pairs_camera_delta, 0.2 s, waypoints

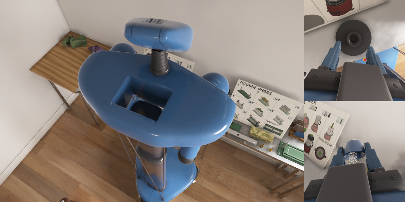R 352 -74 1572, -2 -79 61, 88 -30 -36, 46. L 59 -74 1769, 37 33 87, 50 72 -49, 60. Base. Camera 1549, -6 -53 -85

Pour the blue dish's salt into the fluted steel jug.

R: position x=+1 y=+0 z=-5 rotation rx=+6.1 ry=-1.5 rz=+0.5 grip=-10 | L: position x=+0 y=+0 z=+0 | base forward=+0 left=+0 turn_left=+0.0
